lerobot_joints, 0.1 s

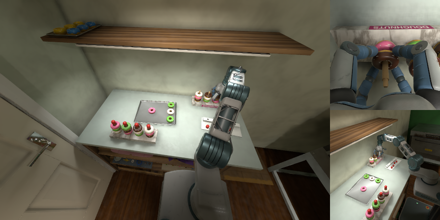R joints 0 20 52 52 -11 64 -55, 765 -167 87, 20 1 -98, 70 70 15, 49, tips 0 -33 157, 34 0 157, 0 35 157, -34 0 157. Torso joints 587. Base. Camera 18 173 707, 66 9 -75, 14 -99 0
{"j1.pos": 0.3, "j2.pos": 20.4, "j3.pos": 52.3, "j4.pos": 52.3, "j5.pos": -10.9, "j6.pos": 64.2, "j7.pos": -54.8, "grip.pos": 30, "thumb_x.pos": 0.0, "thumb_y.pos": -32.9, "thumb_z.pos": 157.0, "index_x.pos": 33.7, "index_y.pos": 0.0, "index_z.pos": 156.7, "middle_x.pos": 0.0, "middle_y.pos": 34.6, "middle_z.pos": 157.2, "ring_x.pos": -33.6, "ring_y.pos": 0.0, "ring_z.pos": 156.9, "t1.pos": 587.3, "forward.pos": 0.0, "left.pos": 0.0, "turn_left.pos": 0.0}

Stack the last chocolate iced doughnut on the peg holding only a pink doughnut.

{"j1.pos": 0.1, "j2.pos": 20.7, "j3.pos": 52.6, "j4.pos": 52.9, "j5.pos": -10.6, "j6.pos": 63.3, "j7.pos": -55.2, "grip.pos": 21, "thumb_x.pos": 0.0, "thumb_y.pos": -27.5, "thumb_z.pos": 155.8, "index_x.pos": 26.3, "index_y.pos": 0.0, "index_z.pos": 154.9, "middle_x.pos": 0.0, "middle_y.pos": 26.0, "middle_z.pos": 154.2, "ring_x.pos": -26.8, "ring_y.pos": 0.0, "ring_z.pos": 154.9, "t1.pos": 587.4, "forward.pos": 0.0, "left.pos": 0.0, "turn_left.pos": 0.0}
